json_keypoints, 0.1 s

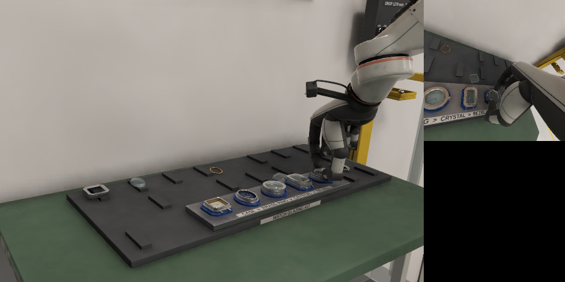R 528 277 35, 0 1 -100, 98 -17 0, 21, tips 24 37 155, 24 95 156, 9 64 89, -14 61 80, -31 59 72. Base. Camera -233 758 370, 91 -28 -30, -28 -96 5
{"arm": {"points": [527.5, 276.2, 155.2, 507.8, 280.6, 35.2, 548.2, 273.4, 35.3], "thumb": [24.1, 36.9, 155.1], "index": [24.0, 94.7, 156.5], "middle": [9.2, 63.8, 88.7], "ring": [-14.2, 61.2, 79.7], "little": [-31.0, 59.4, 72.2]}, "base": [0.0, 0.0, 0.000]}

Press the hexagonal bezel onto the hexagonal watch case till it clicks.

{"arm": {"points": [527.5, 276.4, 157.0, 515.1, 279.4, 37.0, 540.8, 274.9, 37.0], "thumb": [25.8, 53.1, 149.2], "index": [26.4, 79.8, 150.5], "middle": [9.2, 63.4, 88.9], "ring": [-14.6, 60.9, 79.8], "little": [-30.5, 59.4, 72.2]}}
